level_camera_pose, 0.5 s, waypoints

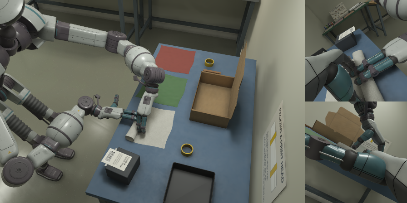R -142 1137 875, 55 83 -10, 79 -55 -27, 119, tips 154 1 39, 37 177 119, 6 190 125. L -47 1064 843, -1 100 -1, 25 1 97, 105, tips 21 5 153, 30 -121 155, 6 -121 155. Base. Camera 1939, 0 74 68, 100 0 0
R465784469555583490579445473119t500500500i500500500m500500500 L488766461499600499525501597105t500500500i500500500m500500500 B500500500

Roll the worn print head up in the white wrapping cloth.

R467784468 L490766460500600499525501597105
